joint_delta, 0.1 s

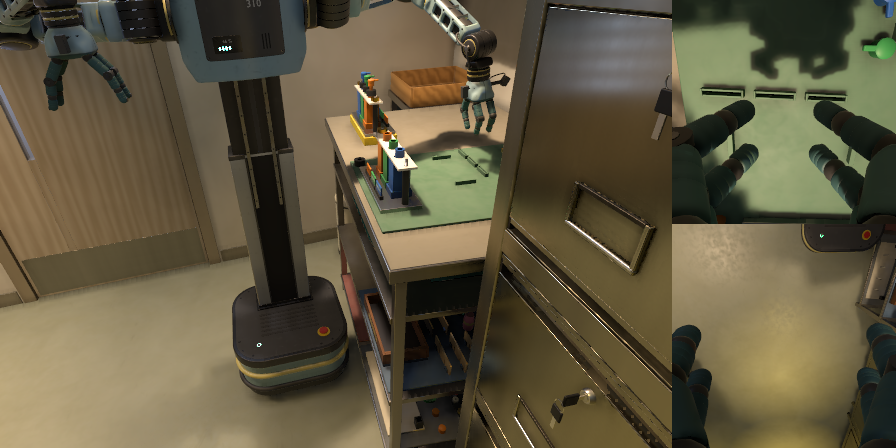R joints 96 94 -73 136 -73 106 134, 302 -328 1209, 0 0 -100, 0 100 0, 112, tips 19 -66 131, 19 66 131, -19 66 131, -19 -66 131. L joints 68 122 -101 104 -92 56 -18, 197 623 994, 2 11 -99, 100 -3 2, 40, tips 19 28 131, 19 -28 131, -19 -28 131, -19 28 131. Torso joints 840. Base. Camera 1253 -18 1402, -84 16 -52, 22 97 -6

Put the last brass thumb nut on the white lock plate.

R501499501499501501501500 L505484468434523458727501t500500500i500500500m500500500 B500500500
